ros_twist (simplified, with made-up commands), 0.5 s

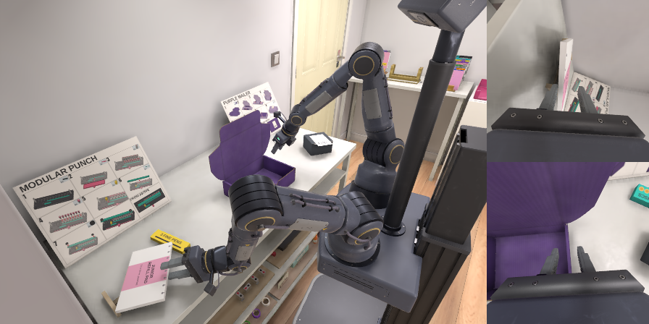R 490 -186 959, 48 -10 -87, -18 -98 1, 36. L 500 504 884, 81 52 -27, 23 14 96, 40. Base. Camera -8 797 1594, 49 -69 -54, -84 -54 -6

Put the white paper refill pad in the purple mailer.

right_twist: {linear: {x: 0.000, y: 0.000, z: 0.000}, angular: {x: 0.00, y: 0.00, z: 0.00}}
right_gripper: {position: 0.036}
left_twist: {linear: {x: 0.003, y: 0.001, z: -0.007}, angular: {x: 0.00, y: 0.00, z: 0.00}}
left_gripper: {position: 0.078}
cmd_vel: {linear: {x: 0.000, y: 0.000}, angular: {z: 0.000}}
